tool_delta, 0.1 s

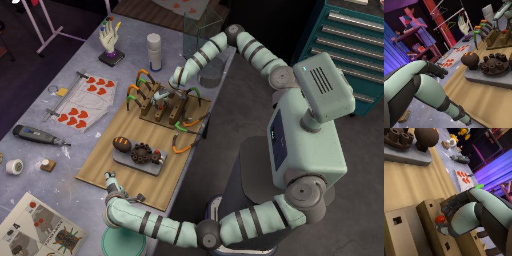R -95 1118 856, -1 100 0, -99 -1 -16, 21, tips 13 22 104, 20 56 105, 5 56 105. L -221 1047 429, 7 92 39, 60 28 -75, 81, tips 13 10 103, 18 -89 104, 3 -90 105. Base. Camera 2173, 4 83 55, 100 -5 0

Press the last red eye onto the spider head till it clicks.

R500500507500500500492t500504500i500495500m500496500 L500500500500500500500 B500500500
